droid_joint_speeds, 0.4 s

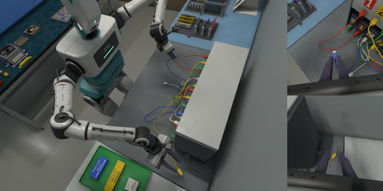R joints 110 45 -122 75 88 -47 37, 694 -351 133, 57 -2 -82, -4 -100 0, 37. L joints 118 43 -110 121 90 -94 129, 427 240 161, 22 31 -92, 81 -58 0, 16. Torso joints 316. Base. Camera 712 -481 968, -33 41 -85, 88 46 -13

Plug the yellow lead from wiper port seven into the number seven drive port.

[-0.30, -0.06, -0.07, -0.09, -0.19, 0.30, 0.17, 0.71, 0.00, -0.04, 0.10, -0.08, -0.10, 0.13, -0.68, 1.00, -0.001, 0.000, 0.000, 0.000]
